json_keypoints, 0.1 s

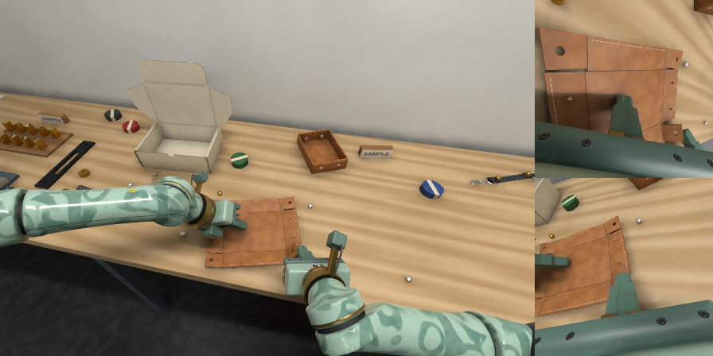R 402 -76 820, 77 11 -63, 5 -99 -10, 0. L 483 64 797, 24 -55 -80, -19 -84 51, 0. Base. Head 0 48. Camera 160 0 1330, 67 0 -74, 0 -100 0
{"right": {"points": [309.8, -89.3, 896.1, 401.2, -66.4, 821.1, 402.3, -86.3, 819.0]}, "left": {"points": [454.2, 129.8, 893.5, 481.3, 56.0, 802.3, 485.2, 72.7, 792.1]}, "base": [0.0, 0.0, 0.000], "head": [-0.001, 0.838]}

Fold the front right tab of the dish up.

{"right": {"points": [311.8, -75.8, 904.2, 403.2, -53.0, 829.1, 404.3, -72.8, 827.1]}, "left": {"points": [454.8, 129.1, 887.8, 481.6, 55.9, 796.0, 485.4, 72.7, 785.9]}, "base": [0.0, -0.2, 0.000]}
